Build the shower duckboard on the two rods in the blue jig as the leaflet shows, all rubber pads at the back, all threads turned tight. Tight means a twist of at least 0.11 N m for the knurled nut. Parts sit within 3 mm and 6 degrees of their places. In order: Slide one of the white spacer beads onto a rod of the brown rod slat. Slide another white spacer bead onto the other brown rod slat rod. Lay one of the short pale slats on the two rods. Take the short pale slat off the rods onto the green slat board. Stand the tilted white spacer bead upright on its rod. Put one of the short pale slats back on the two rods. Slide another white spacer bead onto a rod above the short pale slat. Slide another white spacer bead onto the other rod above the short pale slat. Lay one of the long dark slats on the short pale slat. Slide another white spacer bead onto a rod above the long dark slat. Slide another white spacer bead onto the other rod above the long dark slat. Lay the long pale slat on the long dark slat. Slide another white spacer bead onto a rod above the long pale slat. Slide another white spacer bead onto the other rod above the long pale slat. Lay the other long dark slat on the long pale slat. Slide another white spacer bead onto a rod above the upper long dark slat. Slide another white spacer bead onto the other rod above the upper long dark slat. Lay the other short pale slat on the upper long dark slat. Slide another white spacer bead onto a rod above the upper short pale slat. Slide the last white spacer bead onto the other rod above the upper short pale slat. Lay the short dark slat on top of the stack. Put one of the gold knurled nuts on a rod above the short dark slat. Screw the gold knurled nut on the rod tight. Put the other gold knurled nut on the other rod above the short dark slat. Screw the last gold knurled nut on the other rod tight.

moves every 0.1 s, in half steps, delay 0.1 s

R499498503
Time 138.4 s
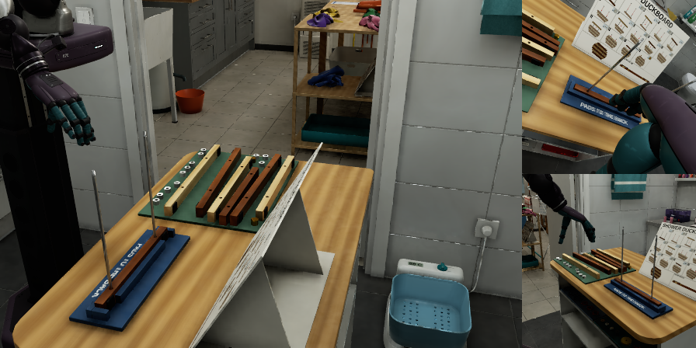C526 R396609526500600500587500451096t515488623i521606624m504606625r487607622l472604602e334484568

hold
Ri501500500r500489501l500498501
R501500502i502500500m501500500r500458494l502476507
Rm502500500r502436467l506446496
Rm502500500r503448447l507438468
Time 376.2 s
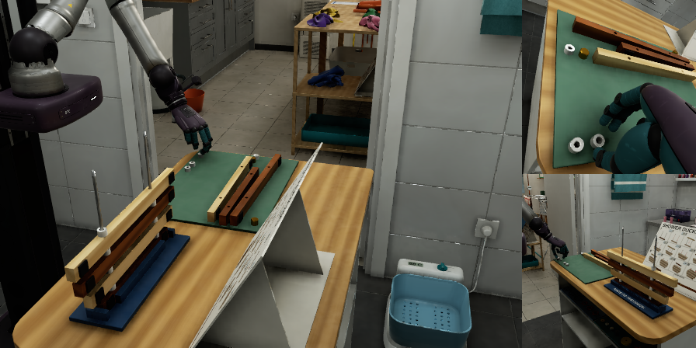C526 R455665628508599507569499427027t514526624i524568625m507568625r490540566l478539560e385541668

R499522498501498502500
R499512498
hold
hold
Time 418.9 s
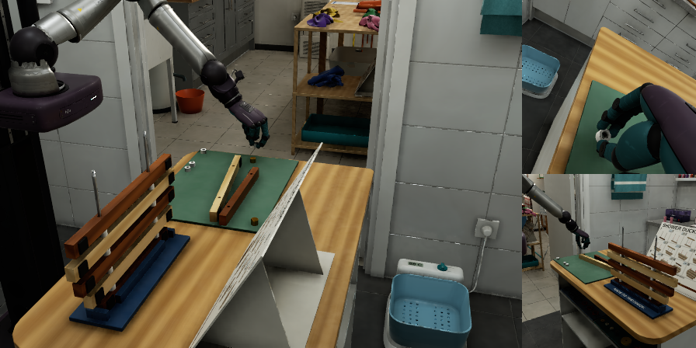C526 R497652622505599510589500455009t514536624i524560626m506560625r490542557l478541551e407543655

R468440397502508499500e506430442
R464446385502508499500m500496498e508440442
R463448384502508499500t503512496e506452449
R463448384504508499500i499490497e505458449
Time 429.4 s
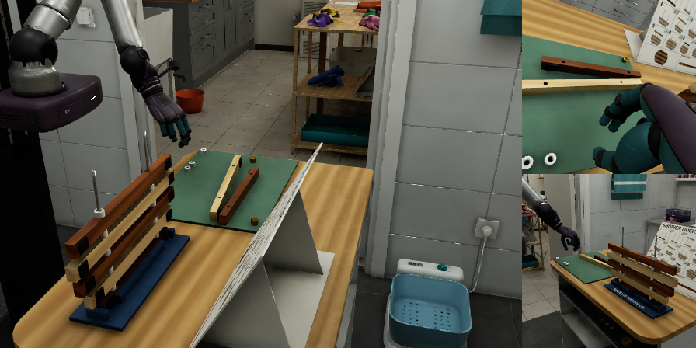C526 R446643597510599509568500426026t515526624i524568625m507568626r490540566l479540559e384527659

R529532619498498501500
R529534619
R529534619499498503500
R528538609
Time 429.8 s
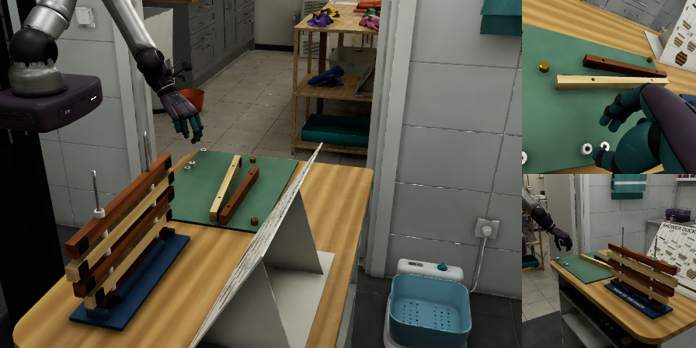C526 R452649619509599508568500427026t515526624i524568625m507568626r490540566l479540559e381527660

R525546595
R517548568500498500500
R508542540
R503528514
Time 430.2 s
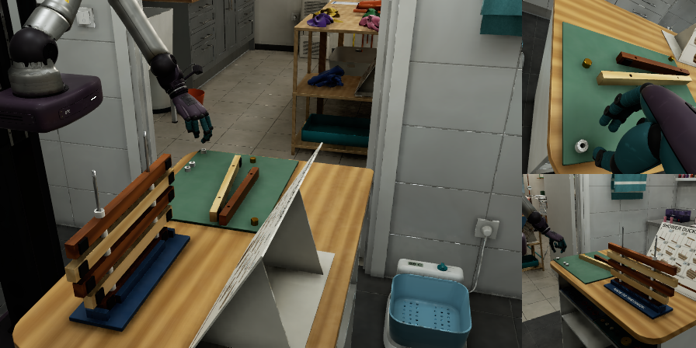C526 R456657635508599507569500427026t515526624i524568625m507568626r490540566l479540559e385533663

R500516504
hold
hold
hold
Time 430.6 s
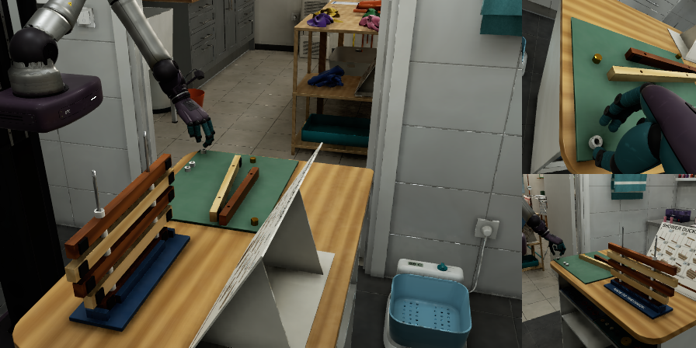C526 R456660637508599508569500428026t515526624i524568625m507568626r490540566l479540559e385535664

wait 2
R499500496
R498500494
hold
R498498494
hold
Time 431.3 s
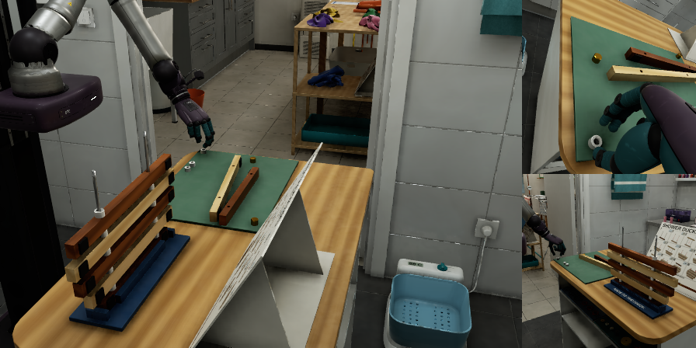C526 R456660636508599508569500428026t515526624i524568625m507568626r490540566l479540559e385535664

hold
hold
R500506500
R500514500
R498522501
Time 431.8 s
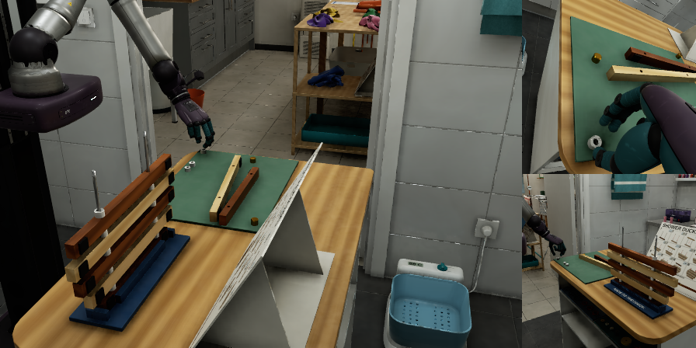C526 R456661636508599508569500428026t515526624i524568625m507568626r490540566l479540559e385536665

R498526501
R498526501
R498522501500502500500
hold
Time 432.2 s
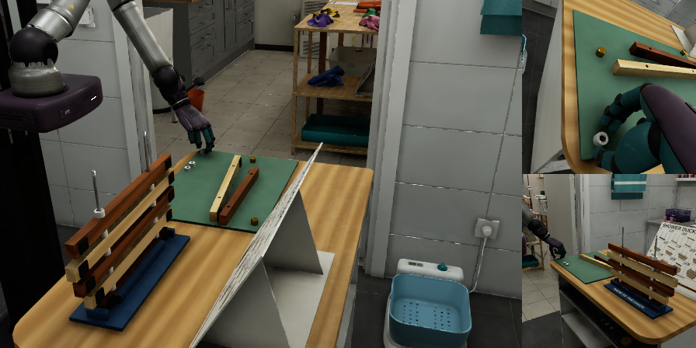C526 R456666636508599507569500428026t515526624i524568625m507568626r490540566l479540559e386541667

R499504498
hold
Rt500504500i500495500m500495500
hold
Rt500504500i500494500m500495500
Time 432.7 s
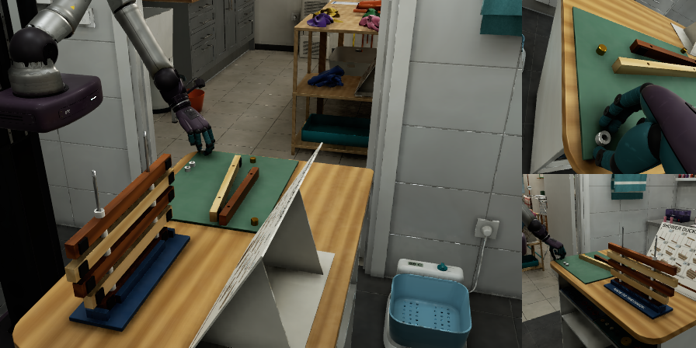C526 R456667636508599507568500427021t515529624i524564626m507565626r490540566l479540559e387542667

Rt500504500i500494500m499494500
Ri500494500m499494500
Rt500504500i500495500m500494500
Rt500504500m500494499
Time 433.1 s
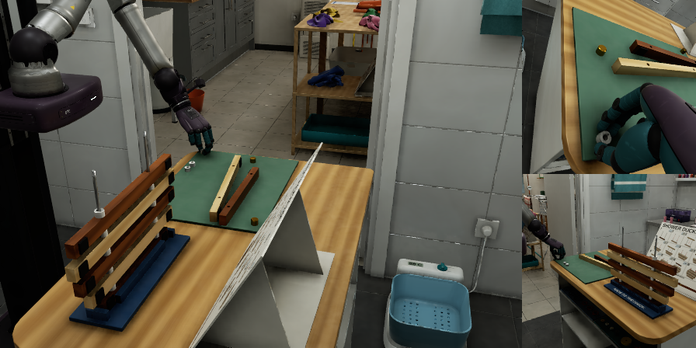C526 R457667636508599507568500427012t515532624i524558626m506561626r490540566l479540559e387541667

Rt500502499i500498499m500497498
Rt500507497i499496498m499495497r500500499l500500499
Rt501512496i499494498m499493497r500500497l500500497
Rt501514496i499494498
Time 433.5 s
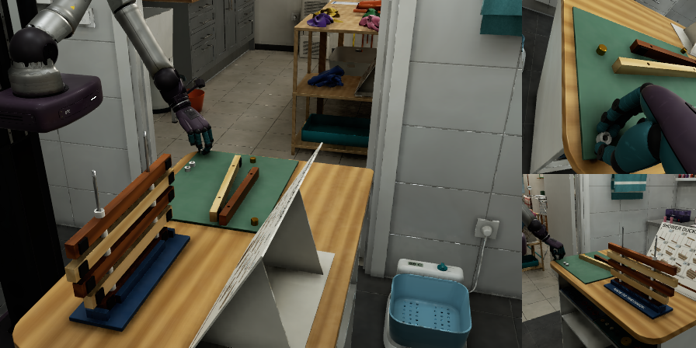C526 R456667636508599507568500427009t515533624i524557625m506559625r490540565l479540558e387542668

Rr500500497
Ri498494498m500493497r500500497l501501498
Rl501501498
Rr500500497l501501498
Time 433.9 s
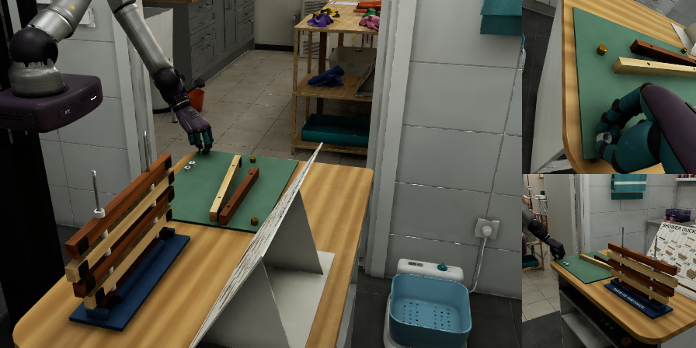C526 R456667636508599507568500427009t515534624i523557625m506559625r490540561l479540555e387542668

Rr500501497l500500498
R497498499
R497486499r500501497l500500498
R497470499
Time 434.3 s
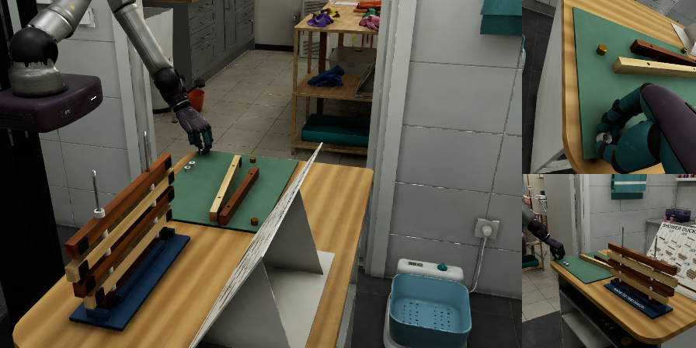C526 R456665636508599507568500427009t515534624i523557625m506559625r490541558l479541553e386541667

R499444496
R499426492r500501499l500501499
R496414472
R491416446502500499500
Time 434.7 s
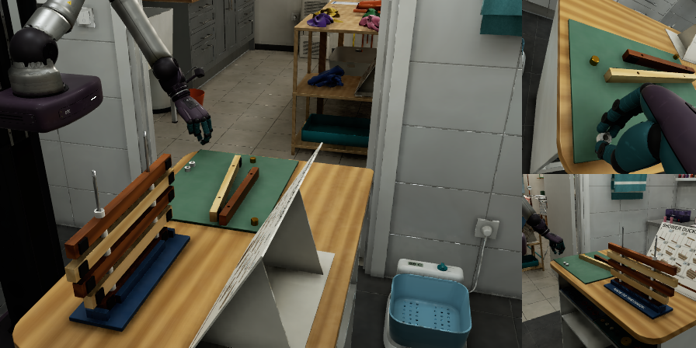C526 R456652633508599507568500427009t515534624i523557625m506559625r490542556l478542551e385529659

R486426416r499501499
R482436396503502497500
R483444385
R482446383503502497500
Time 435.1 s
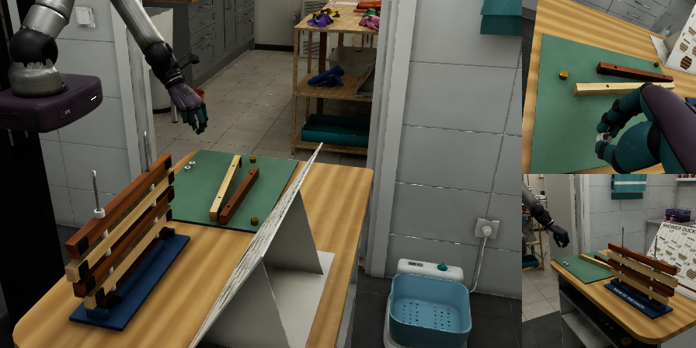C526 R454642617509599509568500427009t515534624i523557625m506559625r490543556l478542551e382518651

R481446381
R479446382503504497500
R479446382
R481446381501504497500e508468452
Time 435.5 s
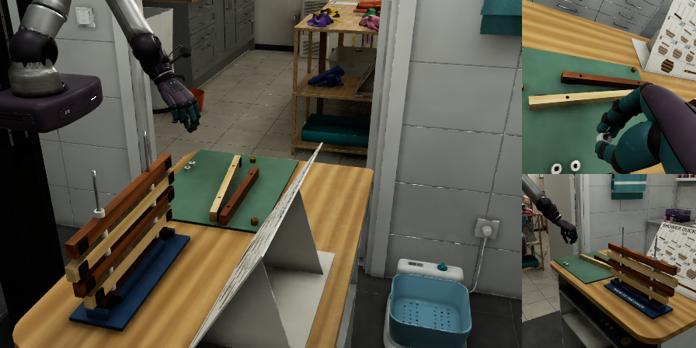C526 R451631593511599511567500426009t515534624i523557625m506559625r490543556l478542551e382513645

R481446381501502497500e510462436
R481444381503502497500e507458423
R481446381503502497500e500454408
R481444381e488450393
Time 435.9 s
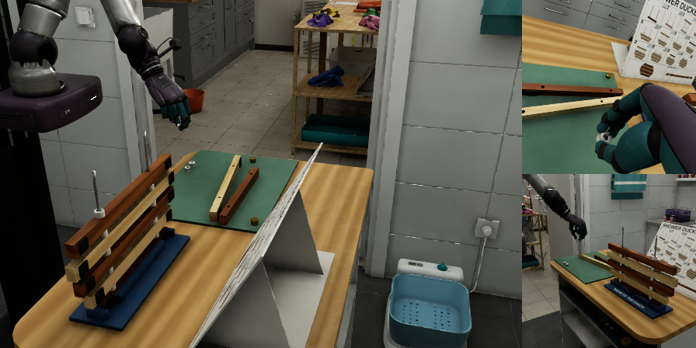C526 R448621572513598512566501425009t515534624i523557625m506559625r490543556l478542551e383506631

R481444379500504496500e476452385
R481444381e475462398
R481446381500502496500e489480431
R482444383503502497500
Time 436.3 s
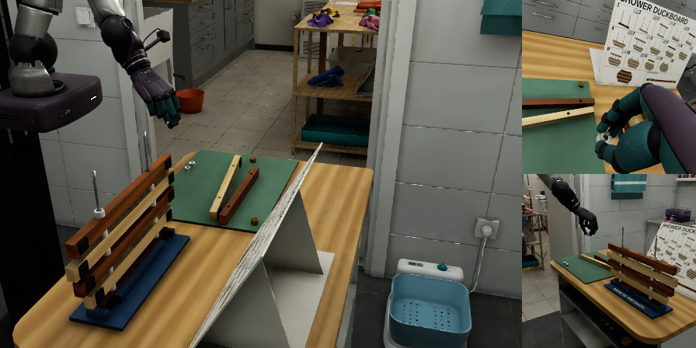C526 R445611550515598513565500424009t515534624i523557625m506559625r490543556l478542551e380498613

R479446382
R479446382501504497500
R479446382501504497500e544512469
R481444381e551516464
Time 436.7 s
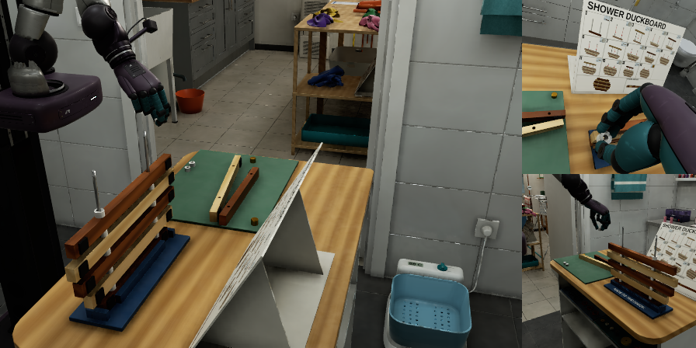C526 R442601529517598514563500423009t515534624i523557625m506559625r490543556l478542551e385499607

R481444381503502497500e556518456
R482448383e554520446
R482458394502502495500e549520441
R484474410t500513496m500494498
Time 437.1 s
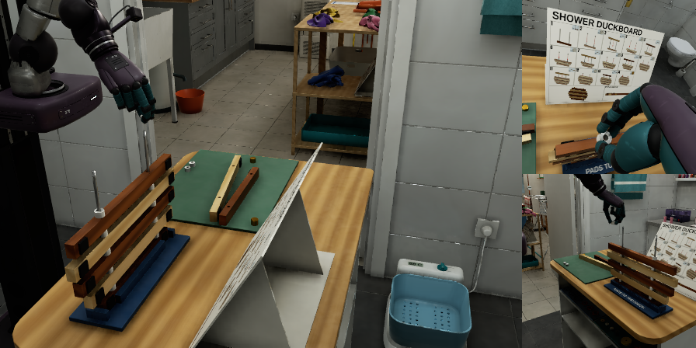C526 R440593510518597515563500422009t515534624i523557625m506559625r490543556l478542551e395503598

R488494440501502497500
R492510467
R495512487
hold
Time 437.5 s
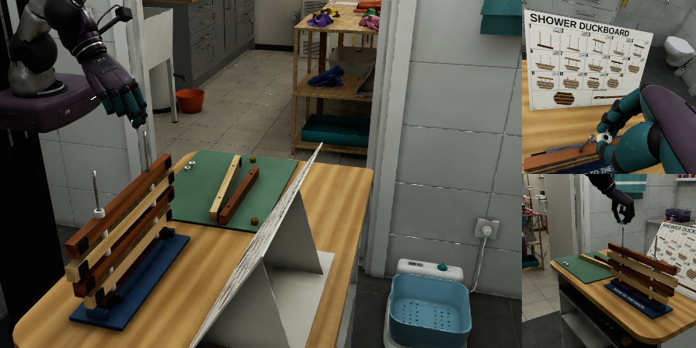C526 R438594502519597516562500422009t514535624i523557625m506560626r490543556l478542551e400505592

Rt502510497i500494498
Rt501508498i500495499m500495498
hold
hold
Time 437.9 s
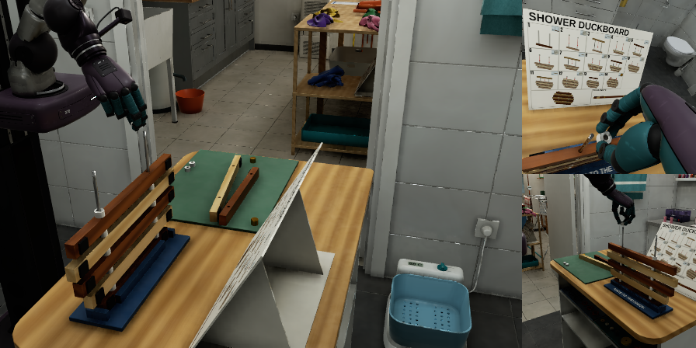C526 R438594502520597516562500422009t514534624i524556626m506560626r490543556l478542551e400505592

Rt502509497i499496498
hold
hold
R499500503
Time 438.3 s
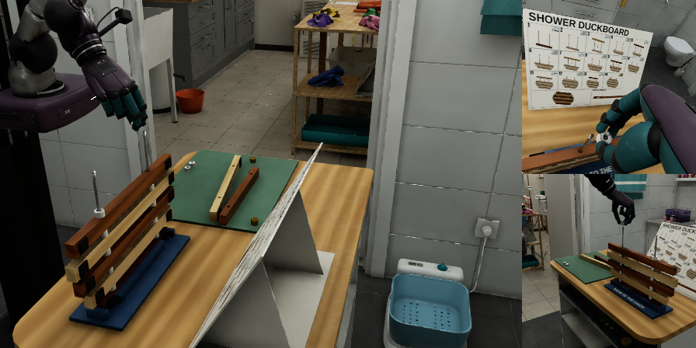C526 R438594502520597516562500422009t515534624i524556625m506560626r490543556l478542551e400505592

hold
hold
hold
R508500504
R516502509
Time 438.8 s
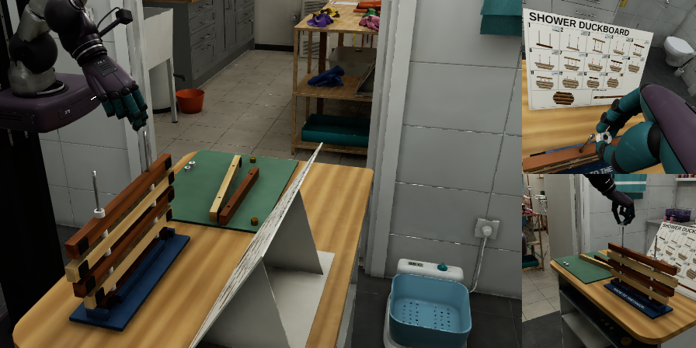C526 R438594502520597516562500422009t515534624i524556625m506560626r490543556l478542551e400505592

R518504508
R511506507499500498500
R503508503
R498514501
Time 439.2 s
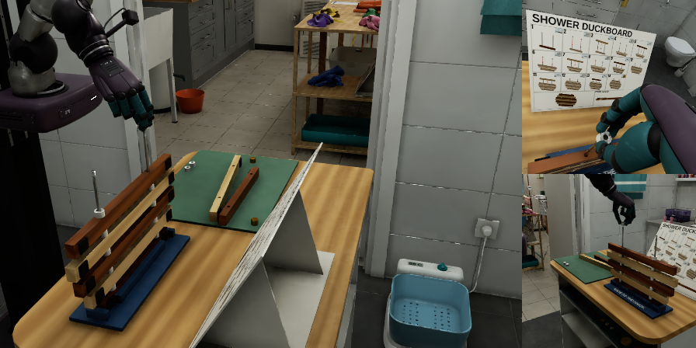C526 R442595504520597516562500421009t515534624i524556625m506560626r490543556l478542551e400506593

R498522501
R498530501t503508498
R498550501e525518482
R496570501e533524475
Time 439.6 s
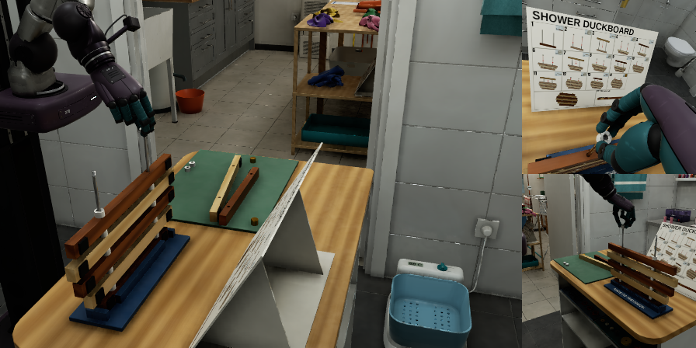C526 R442601504520597516562500422009t516534624i524556625m506560626r490543556l478542551e403507590

R498584501e539530466
R496584500e538532465
R496568500t501509497m499494497
R496546501t501510497i498495498
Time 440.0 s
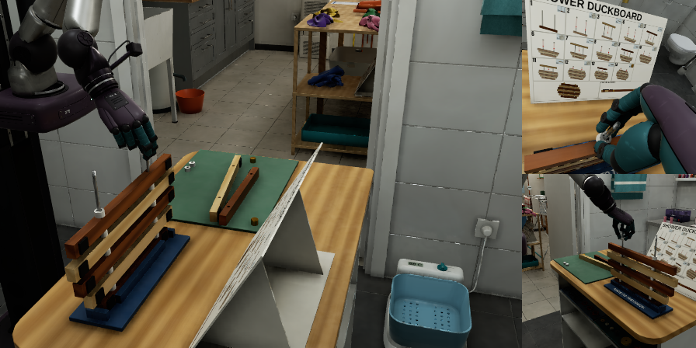C526 R442614503520597516562500422009t516534624i524557625m506559626r490543556l478542551e409513585

R496522501t501511497
Ri498494498m500495498
Ri499494498
R498500501
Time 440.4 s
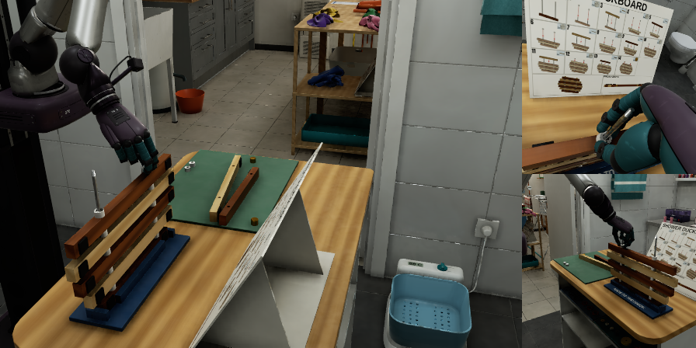C526 R441618504520597516562500422009t516534624i523557625m506559625r490543556l478542551e411514583

Rt500512496
Ri499493498
hold
Rm500494498
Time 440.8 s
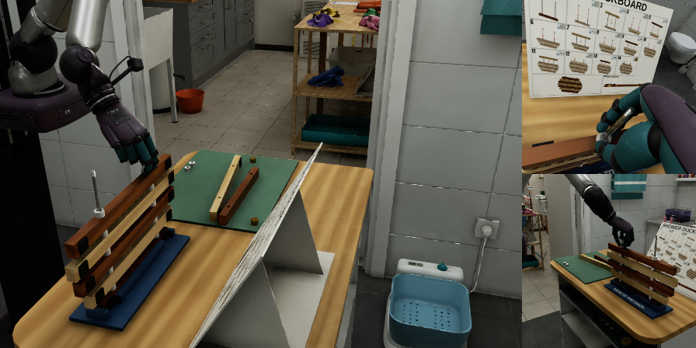C526 R441618504520597515562500421008t516534624i524557625m506559625r490543556l478542551e411514583

hold
Rt501506498i499497499m500497499
Rt501500500i500501500m499500500
Rt500498500i500502500m500502500
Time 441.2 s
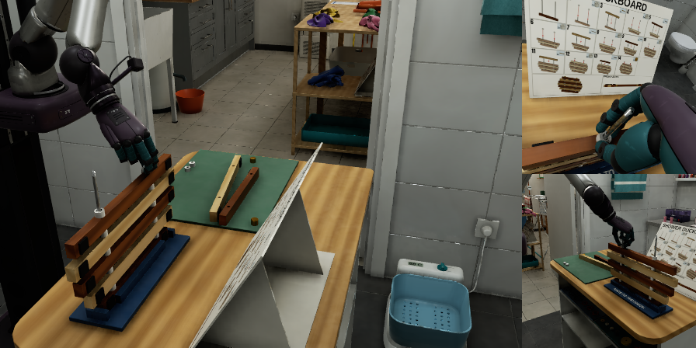C526 R441618504520597515562500421009t515534624i524556626m506559625r490543556l478542551e411514583

Rt500496500i500504500m500505500
Rt499492500i501512500m500509500r500499502l500499502
Rt499492500i500510500m501510500r501497503l500498504
Rt500496500m501509500r500498506l500499503
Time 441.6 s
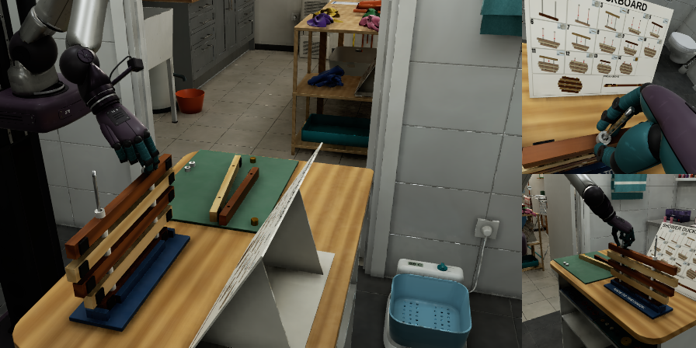C526 R441618504520597516562500421021t515528624i525564626m506564625r490542557l478541552e411514583

Rm501506500r500499504l501498503
R494496496i499500500r500500503l501498503
R486488490m500498501r500500502l501499503
R474480488m500497501r500500502
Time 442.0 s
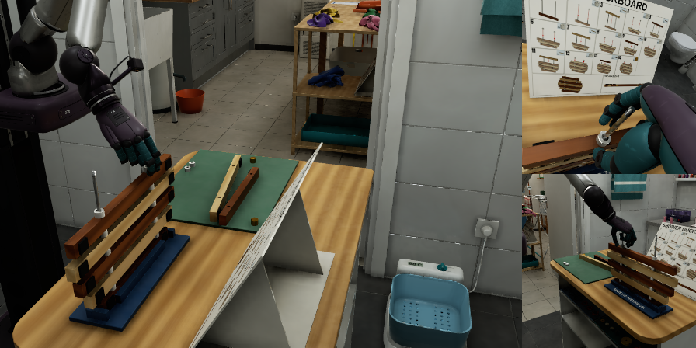C526 R441618503520597516562500422029t515526624i524568626m507572625r490540562l478538557e410514583

R462474489m500496500r500500502l501500502
R457480505r500500502l500500502
R459496532r500500502
R465518566500498500500r500500502
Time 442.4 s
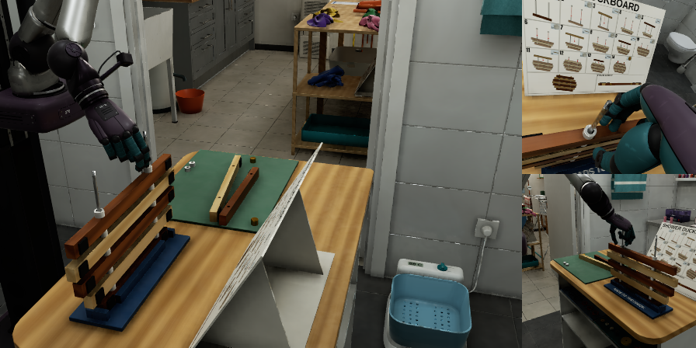C526 R434615503520597515562499421027t515526624i524568626m507568625r490540565l478539559e406510583

R468534593e478480538
R470542607e480482544
R472546615500498500500e485486546
R481548614499494503500e496494546
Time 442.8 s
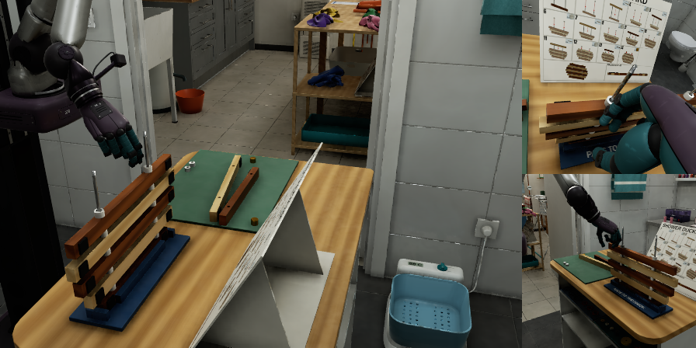C526 R429622522520597515563499422027t515526624i524568626m507568625r490540566l478539560e402507591

R498548614497488503500
R517550609495482504500
R540550602493478503500
R560550593491472503500
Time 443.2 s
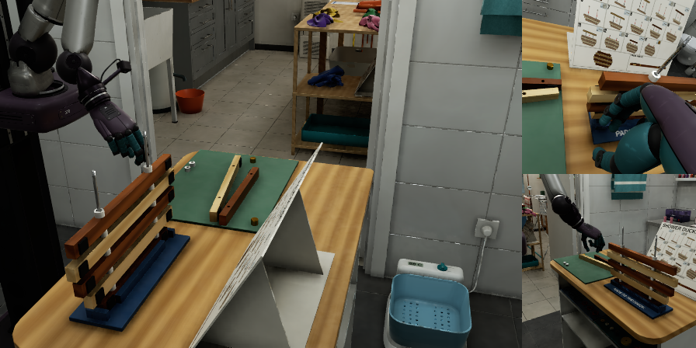C526 R430630539517597514569499427027t515526624i524568626m507568625r490540566l478539560e406510601

R579546581488466502500
R591542573486464503500
R599540566485462501500
R600540563485462501500
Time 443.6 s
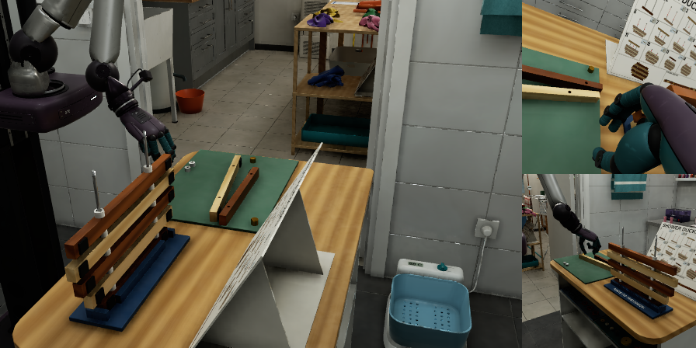C526 R447639556512599509584495446027t515526624i524568626m507568625r490540566l478539560e415519614

R600540561485460501500
R600538561485460499500
R600538561486462497500
R592544558488464496500e531560538
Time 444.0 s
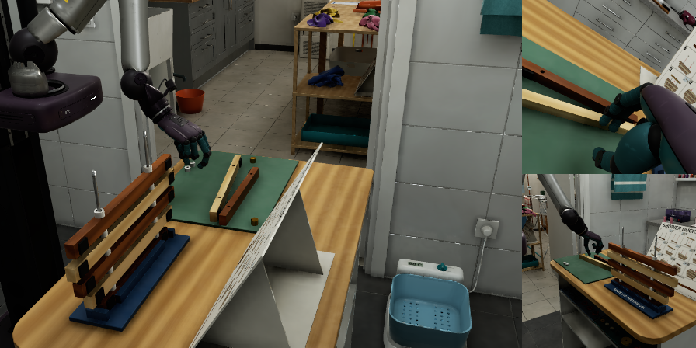C526 R463646565510599503594492466027t515526624i524568626m507568625r490540566l478539560e420529623

R578550548489470498500e532564529
R555550533492478496500
R530542519495488498500
R511528507
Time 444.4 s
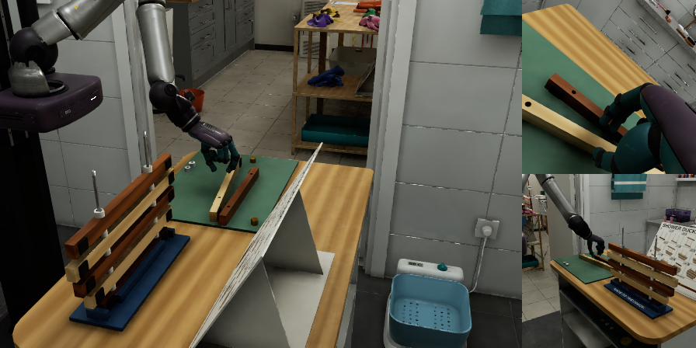C526 R477656574511599498598489484027t515526624i524568626m507568625r490540566l478539560e426540628

R503514501499498498500
hold
hold
R497500499
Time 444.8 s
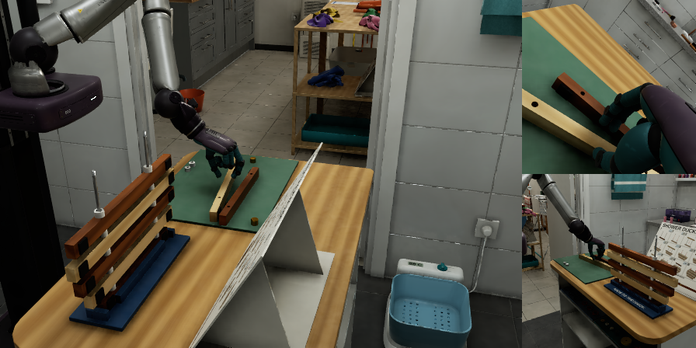C526 R478658574512599498598488485027t515526624i524568626m507568625r490540566l478539560e427542629

hold
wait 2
R497504499
R497512499
R497522499
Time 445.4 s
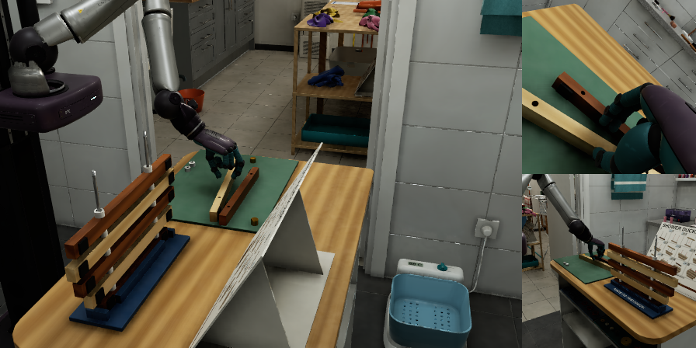C526 R478659574512599498598488485027t515526624i524568626m507568625r490540566l478539560e427543629

R497526497
R497526497500498500500
R497520497
R497512499
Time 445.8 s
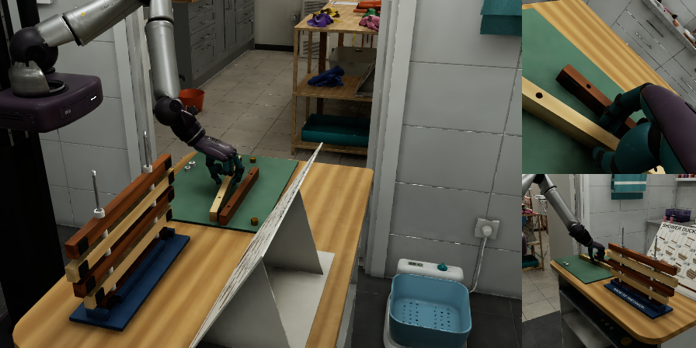C526 R478664574512599498598488486027t515526624i524568626m507568625r490540566l478539560e430548629

hold
hold
Rt500505500i500493500m500495500
Rt500502500i500498500m500499500
Rt500506499i500496499m500497499r500500499l501501499
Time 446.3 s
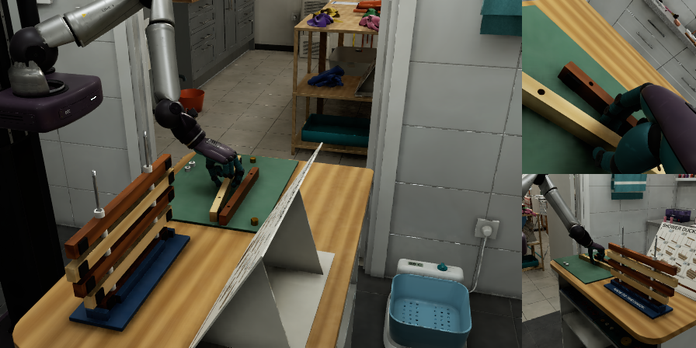C526 R478664574512599498598488486021t515528624i524564626m507565625r490540566l478539560e430549629

Rt500503500i500494499m500495500r500501500l501500500
Ri500495500m500496500r500501500
Rt500502501i500501501m500496501r500500501
Rt500501500i500499500m499500500
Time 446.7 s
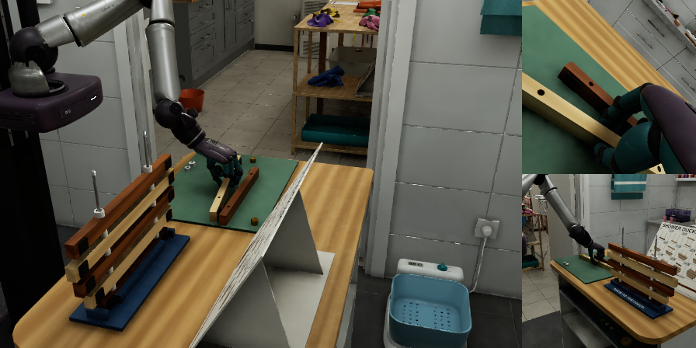C526 R478664574512599498598488486016t515531624i524562626m507562625r490541566l479539560e430549629

Rt500507498i499496499m499497499r500500498l500500499
Rt501513495i499492497m499493496r500500497l500500497
Rt501515495i498492497m500492496l501500497
Rt501515495i499491497m500491496r500500497
